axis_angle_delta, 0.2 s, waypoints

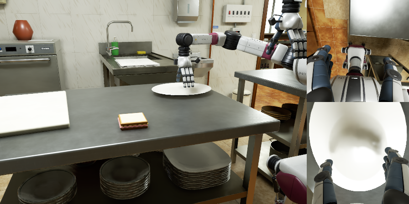R 675 -461 411, -1 0 -100, 0 100 0, 126, tips 0 -75 145, 23 74 147, 0 74 147, -23 74 147. L 460 -3 610, 0 0 -100, 0 -100 0, 126, tips 0 76 145, 23 -74 147, 0 -74 147, -23 -74 147. Camera 1223 732 701, -28 -91 -30, -95 30 0

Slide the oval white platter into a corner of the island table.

right position: 0.9 -0.3 -1.5; rotation: -0.30 -0.95 0.08 0.6
left position: 0.0 0.0 0.0; rotation: -0.12 0.99 0.04 0.1
